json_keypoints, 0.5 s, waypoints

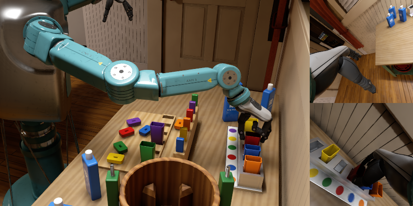R 676 -551 96, -1 0 -100, 86 -50 -1, 28, tips 16 17 125, 16 74 126, 7 45 63. L 399 173 303, 0 0 -100, -100 0 0, 96, tips 15 12 123, 21 -106 124, 4 -106 125. Base. Camera 184 -1203 628, 24 84 -48, 96 -27 0
{"right": {"points": [676.5, -551.9, 216.0, 655.3, -539.4, 96.1, 696.5, -563.4, 95.8], "thumb": [15.7, 16.6, 124.6], "index": [15.7, 73.9, 125.6], "middle": [6.5, 44.8, 62.6]}, "left": {"points": [398.6, 172.6, 423.4, 340.6, 172.6, 303.4, 456.6, 172.6, 303.4], "thumb": [15.2, 12.0, 123.1], "index": [21.2, -105.7, 124.2], "middle": [4.1, -106.2, 125.3]}, "base": [0.0, 0.0, 0.000]}

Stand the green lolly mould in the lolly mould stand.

{"right": {"points": [610.3, -543.8, 288.9, 586.7, -526.9, 169.1, 635.2, -555.2, 168.7], "thumb": [15.7, 11.1, 124.6], "index": [15.6, 81.4, 125.6], "middle": [6.5, 43.5, 72.7]}, "left": {"points": [398.1, 172.8, 423.7, 340.1, 172.8, 303.6, 456.1, 172.8, 303.7]}}
